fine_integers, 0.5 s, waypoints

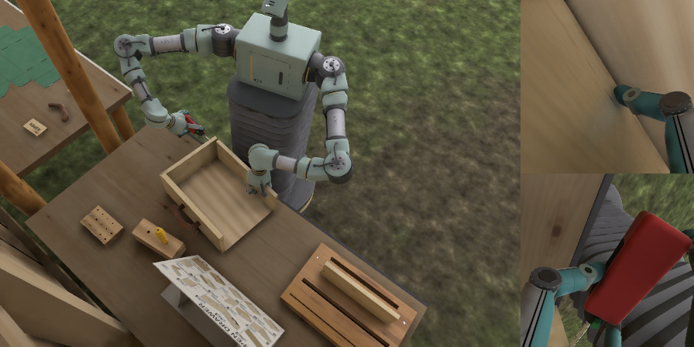R 255 -303 831, -53 20 -82, -77 29 57, 82, tips 0 -9 144, 65 43 147, -47 37 151. L 399 91 808, 1 -1 -100, 92 -39 1, 8, tips 0 15 145, 5 -9 141, -5 -9 141. Base. Camera 1076 371 2141, -48 -19 -86, -40 91 2
25497,-30348,83074,15407,-22375,-6942,8191,0,-916,14375,6515,4284,14746,-4680,3711,15090,39856,9118,80824,26121,17251,110,802,0,1500,14494,480,-944,14104,-459,-938,14145,0,0,0

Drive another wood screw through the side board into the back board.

25903,-29353,83317,15294,-22376,-7102,6471,0,2307,11745,3693,1576,15226,-2768,950,14980,39694,9153,79329,26201,17269,57,4689,0,-2601,10962,-2956,1725,9554,2984,1733,9472,0,8,-3
